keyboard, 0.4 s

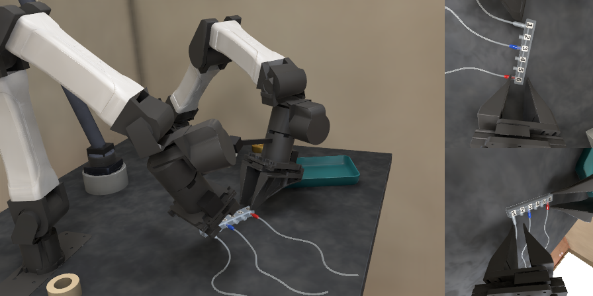R -53 407 700, 40 86 31, 67 -51 54, 17. L 21 416 783, -28 94 -20, -60 -1 80, 29. Camera 447, -3 36 93, 100 7 0

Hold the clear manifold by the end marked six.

L> f9 w1
